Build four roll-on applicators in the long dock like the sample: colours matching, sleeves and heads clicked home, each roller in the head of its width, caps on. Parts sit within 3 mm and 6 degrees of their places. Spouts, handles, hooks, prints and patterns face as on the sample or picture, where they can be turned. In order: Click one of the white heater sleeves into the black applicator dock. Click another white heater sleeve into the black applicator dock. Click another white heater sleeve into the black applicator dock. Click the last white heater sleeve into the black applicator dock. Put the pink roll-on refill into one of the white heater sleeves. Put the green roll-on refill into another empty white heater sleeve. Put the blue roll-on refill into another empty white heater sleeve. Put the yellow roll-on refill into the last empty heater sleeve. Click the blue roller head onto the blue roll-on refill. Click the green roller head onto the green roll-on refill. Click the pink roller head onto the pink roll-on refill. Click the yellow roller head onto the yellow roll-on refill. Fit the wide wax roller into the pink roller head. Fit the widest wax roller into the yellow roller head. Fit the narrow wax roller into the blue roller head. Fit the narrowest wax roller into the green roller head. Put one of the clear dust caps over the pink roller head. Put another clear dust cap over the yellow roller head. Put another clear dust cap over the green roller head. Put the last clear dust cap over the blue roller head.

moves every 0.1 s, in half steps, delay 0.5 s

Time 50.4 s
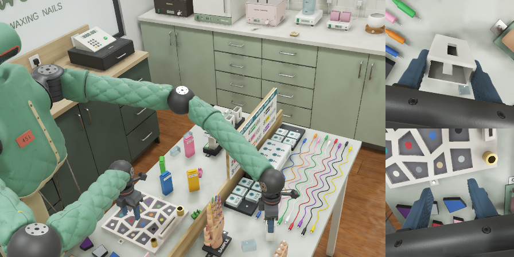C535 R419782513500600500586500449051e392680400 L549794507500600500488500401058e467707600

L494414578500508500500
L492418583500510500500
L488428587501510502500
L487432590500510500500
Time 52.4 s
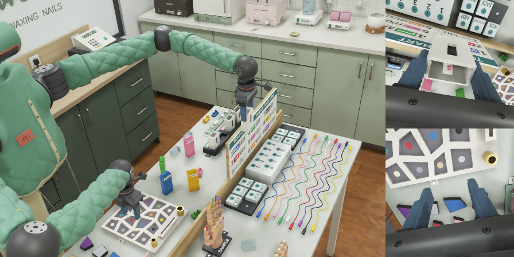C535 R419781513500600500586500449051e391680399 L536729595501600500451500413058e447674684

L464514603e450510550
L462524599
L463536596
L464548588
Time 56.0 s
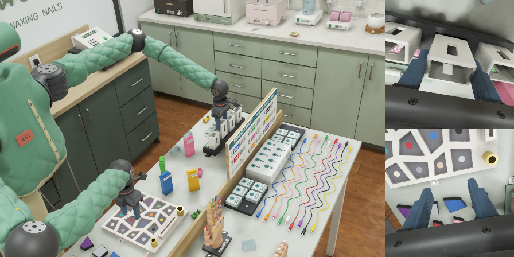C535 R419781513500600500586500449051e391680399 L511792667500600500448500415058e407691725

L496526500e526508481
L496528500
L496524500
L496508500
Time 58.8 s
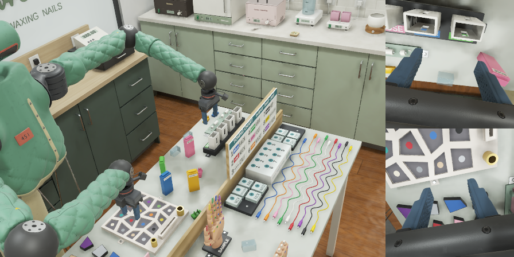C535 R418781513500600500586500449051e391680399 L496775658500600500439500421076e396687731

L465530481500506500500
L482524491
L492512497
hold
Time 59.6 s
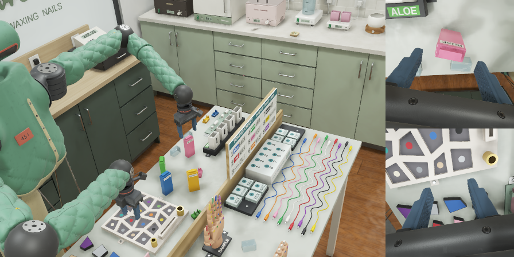C535 R419781513500600500586500449051e391680399 L470783642500600500426500433076e391687733

L498524501
L500532500
L499534498
L497526499
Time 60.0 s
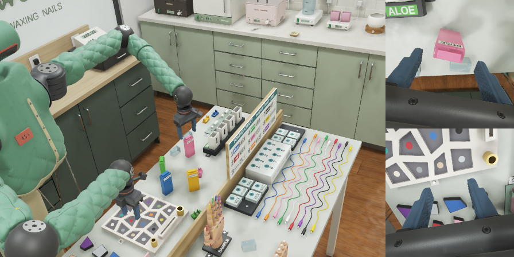C535 R418781513500600500586500449051e391680399 L469784642500600500426500433076e391687733

L496518500e522502490
hold
hold
hold
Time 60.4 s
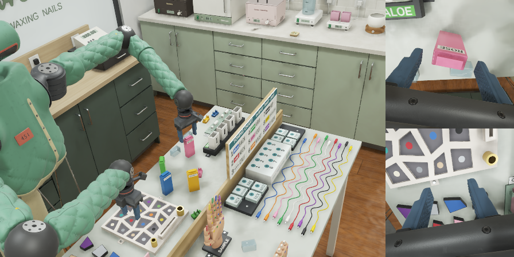C535 R419781513500600500586500449051e391680399 L470790642500600500426500433076e392688733

L497498499
L497498499500500500466
hold
hold
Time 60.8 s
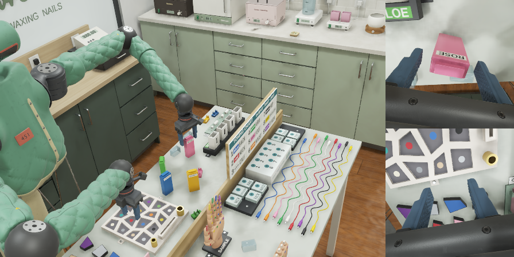C535 R419781513500600500586500449051e391680399 L469793642500600500426500433076e394689732

hold
L497496499
hold
L497496499500500500493
L497496499500500500504
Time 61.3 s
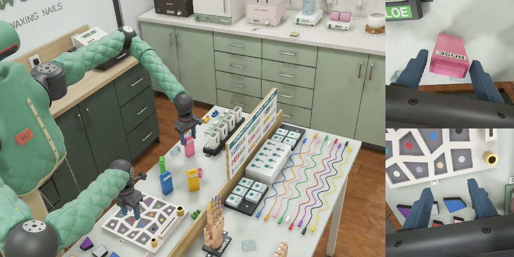C535 R419781513500600500586500449051e391680399 L469794642500600500426500433050e394689732

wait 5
L501474502
L505452506500498500500
L518434514500496500500
L532426527502494499500
L549424539500492500500
L560434549500490500500
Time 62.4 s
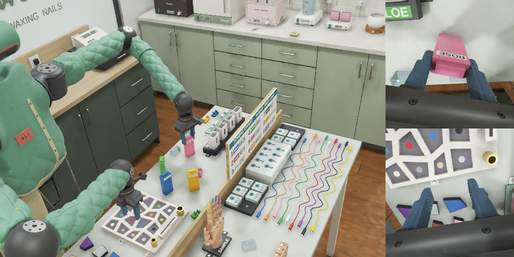C535 R419781513500600500586500449051e391680399 L469793642500600500426500433048e394689732

L570444556500490500500
L576450559502488499500
L577458561501488497500
L575464562499488498500
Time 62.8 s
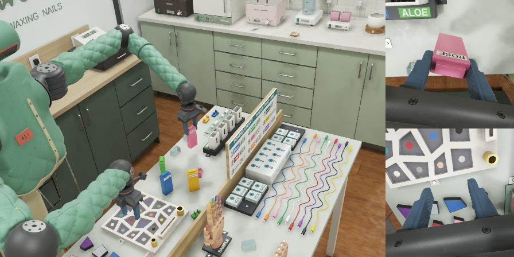C535 R418781513500600500586500449051e391680399 L475780647500600500428500430048e391687734

L575468562500488500500
L577470561502488499500
L580474562502488499500e548498475
L575482562502488499500e552496474
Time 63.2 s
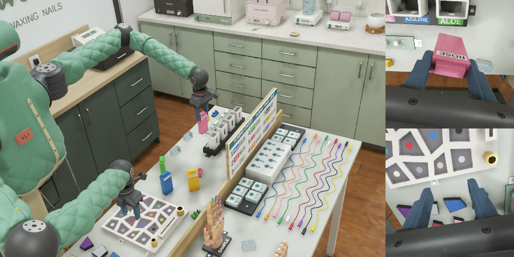C535 R419781513500600500586500449051e391680399 L490769659500600500434500425048e391686734

L569494554501488497500
L554506545501490497500
L532512527
L516516515
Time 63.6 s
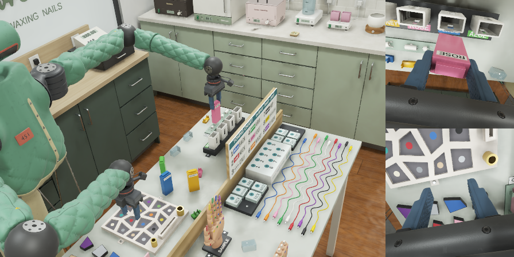C535 R419781513500600500586500449051e391680399 L507763673500600499441499419048e395685731

L502510504
hold
hold
hold
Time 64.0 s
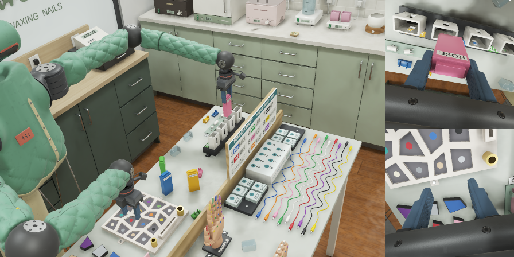C535 R419781513500600500586500449051e391680399 L521764684500600499448499415048e402685728

L498500496
L498506496
L496508497
L497508499
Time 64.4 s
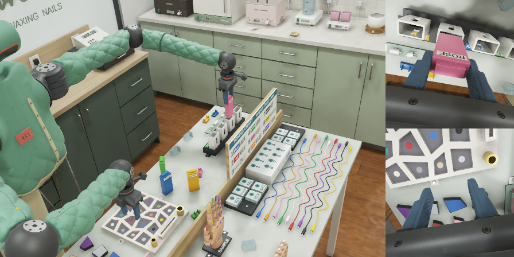C535 R418781513500600500586500449051e391680399 L522766685500600500448500415048e404686727

L497514499
L497520499
L496534497500500500500
L497542499
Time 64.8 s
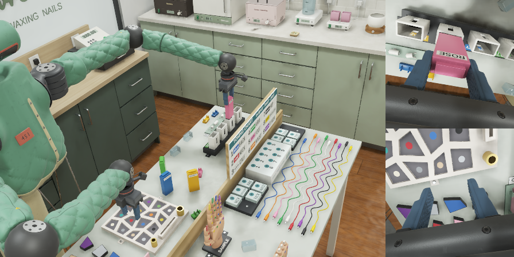C535 R419781513500600500586500449051e391680399 L523768685500600500447500415048e404686726

L497548499
L497548499
L496542497
L496534497
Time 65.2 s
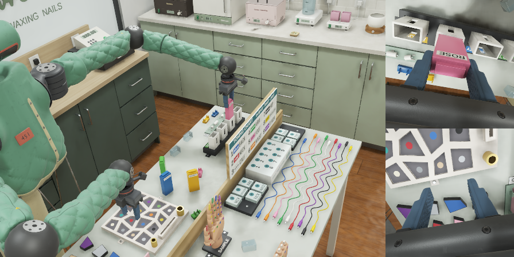C535 R418781513500600500586500449051e391680399 L522772685500600500448500415048e405687726

L497524499e527506483
L497516499
hold
hold
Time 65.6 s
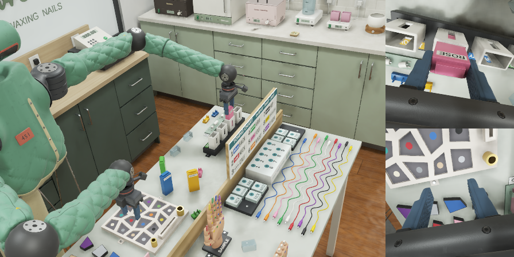C535 R419782513500600500586500449051e391680399 L523783685500600500448500415048e407689725

hold
hold
L497500499500500500519
hold
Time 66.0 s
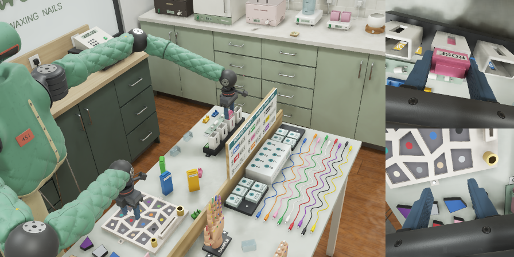C535 R419781513500600500586500449051e391681399 L522789685500600500448500415048e408690724

hold
L497496499
L497490499
L496470500
L495448498
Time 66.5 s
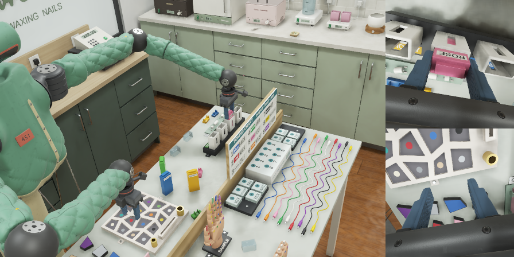C535 R418781513500600500586500449051e391680399 L522789685500600500448500415056e409690723

L490430493500498500500
L484424485
L468440469500494500500
L451464452500490500500
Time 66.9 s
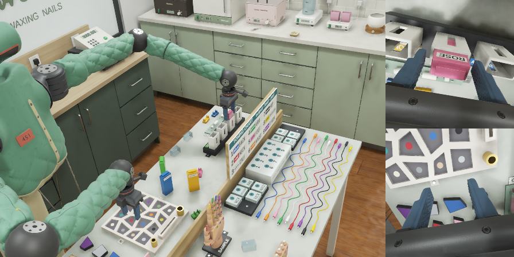C535 R419782513500600500586500449051e391680399 L523789685500600500448500415067e409690723

L435484436500486500500
L422498426500484500500
L415504422500484500500
L416504420500484500500
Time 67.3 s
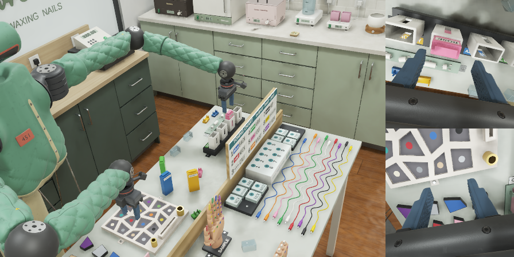C535 R418781513500600500586500449051e391680399 L520775683500600500449500414067e405688726

L417504422498484501500
L418504419498484501500
L416504420498484501500
L416504420501484502500e513500494
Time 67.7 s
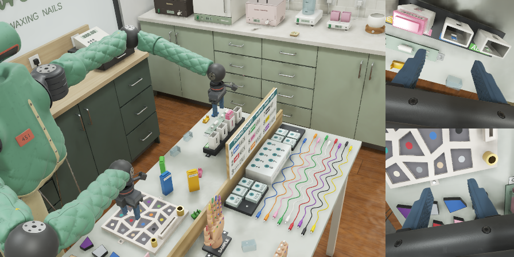C535 R419781513500600500586500449051e391680399 L507773669500600500458500409067e399687729

L416504420501484502500e519498493
L416504420500484500500
L417504422498484501500
L416504420498484501500
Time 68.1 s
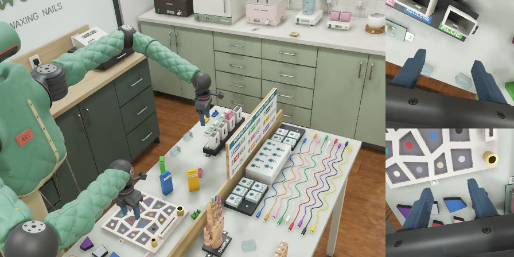C535 R418781513500600500586500449051e391680399 L490774652501600500469500405067e395687732

L419506421498484501500
L416508420500484500500
L417510422500484500500e548508471
L420512423500484500500
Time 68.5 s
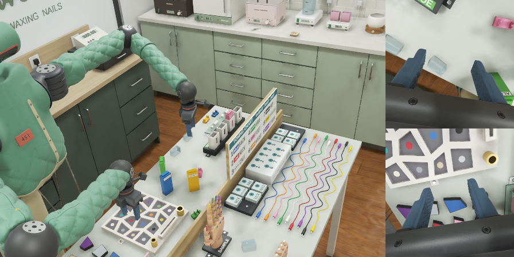C535 R419782513500600500586500449051e391681399 L472776636501600500481501402067e395687731

L428514430498486501500
L437518441499488503500
L458518462500492500500
L474516477500496500500
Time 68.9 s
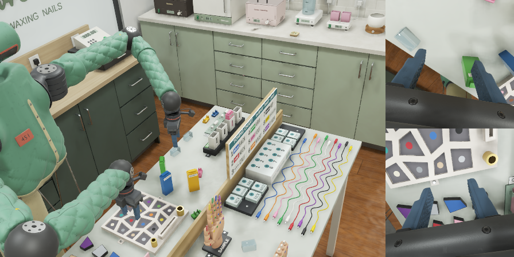C535 R418781513500600500586500449051e391680399 L455778619501600500493500400067e400689729

L486508489
hold
hold
hold
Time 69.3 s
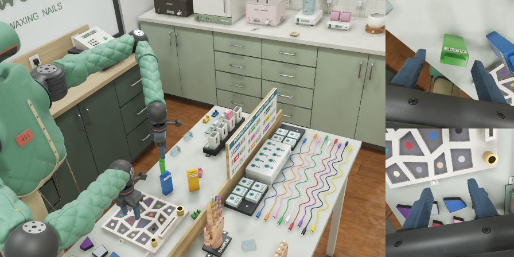C535 R419781513500600500586500449051e391680399 L442782605500600500503500400067e409691723

L497512499500498500500
L497526499500496500500
L497534499
L498534501
L498528501
